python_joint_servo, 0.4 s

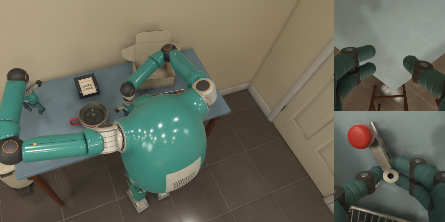R joints 89 24 -86 118 83 -79 108, 239 34 858, -12 0 -99, 99 6 -12, 10, tips 0 -14 146, 12 12 147, -12 13 147. L joints 54 102 -36 108 104 -93 58, 374 448 1055, 2 2 -100, -84 -53 -3, 32, tips 0 25 146, 12 -24 147, -12 -24 147. Torso joints 480. Base. Camera -442 361 2129, 42 -35 -84, -51 -85 11
right.servo_j([1.555, 0.426, -1.494, 2.052, 1.453, -1.375, 1.882])
right.gripper.move(0.010)
right.move_thumb(0.000, -0.014, 0.146)
right.move_index(0.012, 0.012, 0.147)
right.move_middle(-0.012, 0.013, 0.147)
left.servo_j([0.951, 1.783, -0.621, 1.882, 1.818, -1.629, 1.013])
left.gripper.move(0.032)
left.move_thumb(0.000, 0.025, 0.146)
left.move_index(0.012, -0.024, 0.147)
left.move_middle(-0.012, -0.024, 0.147)
torso.move(0.480)
base.move(0.000, 0.000, 0.000)

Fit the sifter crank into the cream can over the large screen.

right.gripper.move(0.000)
right.move_thumb(0.000, -0.003, 0.141)
right.move_index(0.012, 0.005, 0.144)
right.move_middle(-0.012, 0.005, 0.143)
